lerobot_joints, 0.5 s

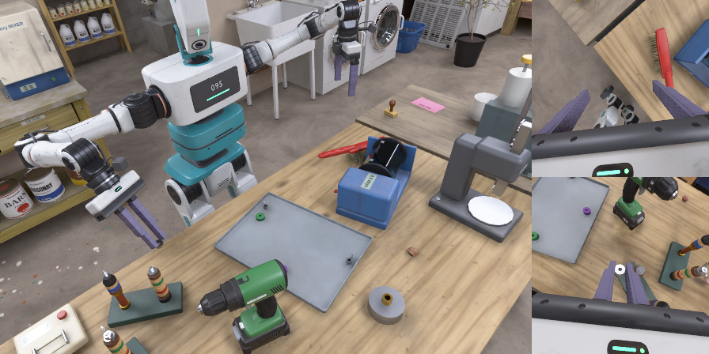R joints 89 99 -71 111 -82 72 -6, 447 -468 188, 55 14 -82, 31 -95 5, 20. L joints 121 72 -93 102 106 -113 89, 387 398 230, 0 0 -100, 83 -56 0, 128. Torso joints 382. Base. Camera 1075 -649 832, -58 51 -64, 71 70 -9
{"right_j1.pos": 89.2, "right_j2.pos": 99.0, "right_j3.pos": -71.4, "right_j4.pos": 111.0, "right_j5.pos": -82.3, "right_j6.pos": 71.8, "right_j7.pos": -6.2, "right_grip.pos": 15, "left_j1.pos": 121.4, "left_j2.pos": 72.3, "left_j3.pos": -93.5, "left_j4.pos": 102.1, "left_j5.pos": 105.7, "left_j6.pos": -113.5, "left_j7.pos": 88.9, "left_grip.pos": 100, "t1.pos": 381.8, "forward.pos": 0.0, "left.pos": 0.0, "turn_left.pos": 0.0}

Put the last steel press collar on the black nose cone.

{"right_j1.pos": 88.8, "right_j2.pos": 106.9, "right_j3.pos": -71.7, "right_j4.pos": 105.7, "right_j5.pos": -85.0, "right_j6.pos": 64.3, "right_j7.pos": -1.8, "right_grip.pos": 13, "left_j1.pos": 121.3, "left_j2.pos": 72.3, "left_j3.pos": -93.5, "left_j4.pos": 102.1, "left_j5.pos": 105.7, "left_j6.pos": -113.4, "left_j7.pos": 88.9, "left_grip.pos": 100, "t1.pos": 381.8, "forward.pos": -0.1, "left.pos": 0.0, "turn_left.pos": 0.0}
